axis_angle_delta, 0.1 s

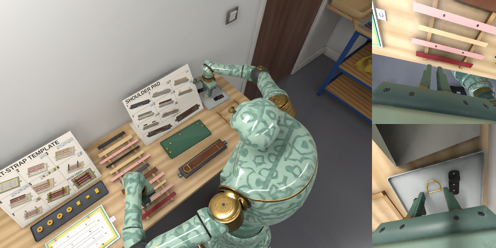R 502 -461 36, 0 -1 -100, 90 -44 0, 46. L 393 308 99, -17 6 -98, -34 -94 1, 14. Base. Camera 37 489 1277, 31 -46 -84, -85 -52 -3

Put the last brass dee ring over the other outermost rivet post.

right position: 0.2 0.2 -0.4; rotation: 0.24 -0.12 0.96 2.6
left position: 0.0 0.0 0.0
base: 0.0 0.0 0.0
